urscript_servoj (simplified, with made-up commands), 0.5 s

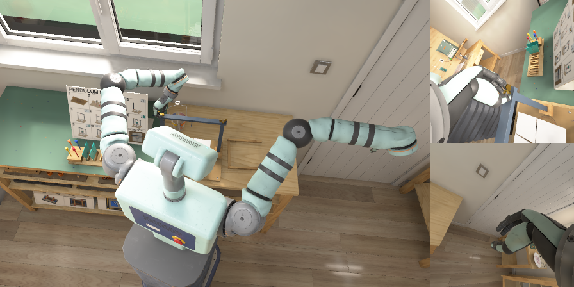R joints 121 29 102 76 -52 -106 -39, 447 -548 615, 1 0 -100, 99 -12 1, 22, tips 12 22 104, 20 56 105, 5 57 105. L joints 92 59 -100 86 -114 133 -33, 418 303 344, 0 0 -100, 92 -40 0, 6, tips 13 -31 103, 20 -49 105, 5 -49 104. Torso joints 411. Base. Camera -322 -206 1486, 52 16 -84, 40 -91 7
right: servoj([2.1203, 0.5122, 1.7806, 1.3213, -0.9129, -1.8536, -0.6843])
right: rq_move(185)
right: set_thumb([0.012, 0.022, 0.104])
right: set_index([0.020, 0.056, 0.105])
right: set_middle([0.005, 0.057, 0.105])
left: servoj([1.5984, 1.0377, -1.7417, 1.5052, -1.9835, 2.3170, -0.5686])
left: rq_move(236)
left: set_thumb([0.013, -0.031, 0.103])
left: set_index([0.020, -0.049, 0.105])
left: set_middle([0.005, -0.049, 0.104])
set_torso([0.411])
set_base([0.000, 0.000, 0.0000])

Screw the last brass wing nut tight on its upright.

right: servoj([2.1206, 0.5107, 1.7804, 1.3232, -0.9128, -1.8534, -0.6849])
right: set_thumb([0.013, 0.022, 0.104])
right: set_middle([0.006, 0.057, 0.105])
left: servoj([1.7640, 1.0964, -1.9120, 1.9211, -2.3068, 2.0536, -1.0592])
left: rq_move(255)
left: set_thumb([0.013, -0.037, 0.101])
left: set_index([0.020, -0.046, 0.104])
left: set_middle([0.005, -0.047, 0.103])
set_base([0.000, 0.000, -0.0001])
